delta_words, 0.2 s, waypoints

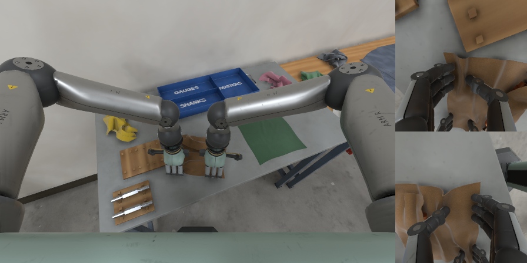R 65 660 288, 1 100 -1, -9 -1 -100, 41, tips 0 -31 145, 23 28 147, 0 28 147, -23 27 146. L -85 661 294, 0 100 -2, 9 2 100, 20, tips 0 17 143, 23 -21 145, 0 -20 146, -23 -20 146. Base. Head 0 54. Camera 678, 0 81 58, 100 0 0

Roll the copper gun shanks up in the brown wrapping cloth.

R right 1 down 4 tipaway 0 close 23t500519495i500491498m500491498r500491498 L down 3 tipaway 0 open 12t500509502i500496501m500496501r500495501 B500500500 E499500
